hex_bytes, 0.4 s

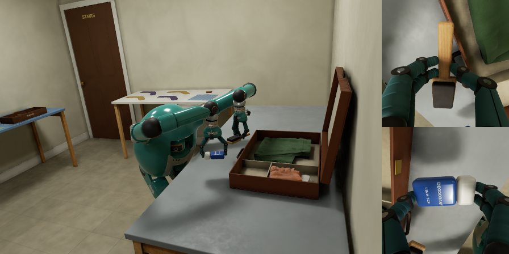R 56 582 1300, -1 100 0, -100 -1 8, 94, tips 0 -57 146, 12 54 147, -12 54 147. L 229 583 1512, 0 100 1, 60 1 -80, 17, tips 0 16 145, 12 -18 146, -12 -18 146. Base. Camera 1506, -3 31 95, 99 10 0

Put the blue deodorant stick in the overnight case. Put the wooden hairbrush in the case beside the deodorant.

8AA6A480680C7FF4D85E3800800800800800800800800800800800800800800800FCB800800800800800800800800800800800800
